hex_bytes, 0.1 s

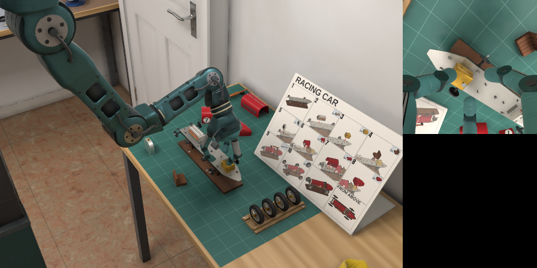R 49 878 998, -3 100 4, -67 -5 74, 43, tips 0 -29 152, 26 15 152, -26 15 152. Base. Camera 997, -1 62 78, 100 2 0

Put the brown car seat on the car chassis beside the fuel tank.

8928DD8307EC8215F1C288008128007EE7F68008127F6800800800800
